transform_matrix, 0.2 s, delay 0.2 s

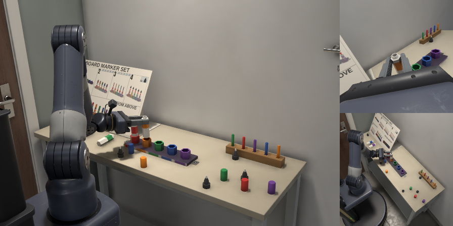R 492 73 124, 85 -50 -13, -51 -86 0, 27. Base. Camera -555 -839 693, 74 56 -37, 59 -81 -3
matrix: 0.113 -0.507 0.855 0.492 -0.069 -0.862 -0.502 0.073 0.991 -0.002 -0.132 0.124; gripper: 0.027
base: 0.000 0.000 0.000

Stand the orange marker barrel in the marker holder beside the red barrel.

matrix: 0.124 -0.504 0.855 0.494 -0.079 -0.863 -0.498 0.072 0.989 -0.006 -0.146 0.102; gripper: 0.001
